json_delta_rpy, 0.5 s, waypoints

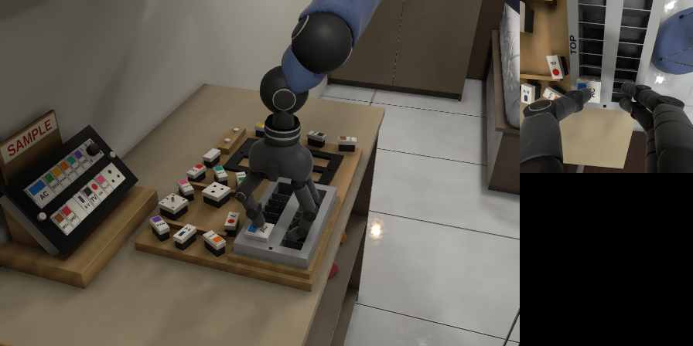R 702 107 94, 3 0 -100, -99 13 -3, 48, tips 0 -36 175, 15 34 178, -15 34 178. Base. Camera 587 877 697, 16 -83 -54, -98 -18 -1

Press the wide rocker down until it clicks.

{"arm": {"position": {"x": -1.8, "y": -0.4, "z": -15.6}, "rotation": {"roll": 0.1, "pitch": 2.0, "yaw": 0.2}, "grip": 0.35, "thumb": {"thumb_x": 0.0, "thumb_y": -4.4, "thumb_z": 3.0}, "index": {"index_x": 0.0, "index_y": -0.4, "index_z": 0.2}, "middle": {"middle_x": 0.0, "middle_y": -0.4, "middle_z": 0.3}}, "base": {"forward": -0.1, "left": 0.2, "turn_left": 0.0}}
